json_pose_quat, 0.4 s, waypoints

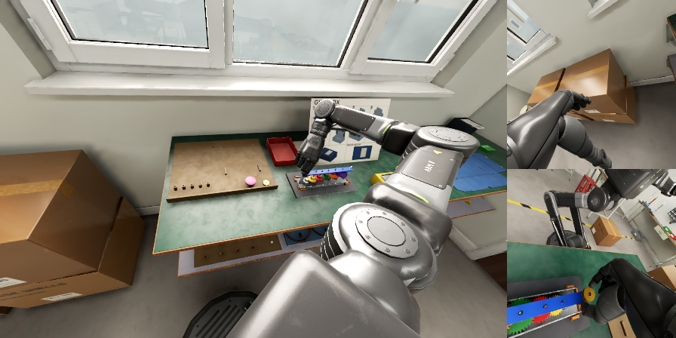R 252 -555 97, -1 0 -100, -30 95 0, 16, tips 15 25 124, 15 69 125, 6 43 74, -10 40 66, -22 40 59. L 451 241 248, 0 0 -100, -100 0 0, 96, tips 15 12 123, 21 -106 124, 4 -106 125, -13 -107 122, -28 -104 102. Base. Head -46 41. Camera 122 -62 559, 42 -54 -73, -71 -70 10
{"right": {"position": [0.252, -0.555, 0.097], "rotation": [0.003, 0.152, -0.988, 0.000], "gripper": 0.016, "thumb": [0.015, 0.025, 0.124], "index": [0.015, 0.069, 0.125], "middle": [0.006, 0.043, 0.074], "ring": [-0.010, 0.040, 0.066], "little": [-0.022, 0.040, 0.059]}, "left": {"position": [0.451, 0.241, 0.248], "rotation": [0.000, 0.707, -0.707, -0.001], "gripper": 0.096, "thumb": [0.015, 0.012, 0.123], "index": [0.021, -0.106, 0.124], "middle": [0.004, -0.106, 0.125], "ring": [-0.013, -0.107, 0.122], "little": [-0.028, -0.104, 0.102]}, "base": [0.000, 0.000, 0.000], "head": [-0.798, 0.721]}

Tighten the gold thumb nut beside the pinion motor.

{"right": {"position": [0.252, -0.555, 0.096], "rotation": [0.005, 0.150, -0.989, 0.002], "gripper": 0.011, "thumb": [0.015, 0.029, 0.124], "index": [0.015, 0.066, 0.125], "middle": [0.006, 0.044, 0.074], "little": [-0.021, 0.040, 0.059]}, "left": {"position": [0.452, 0.241, 0.248], "rotation": [0.000, 0.707, -0.707, 0.000]}, "base": [0.000, 0.000, 0.001]}
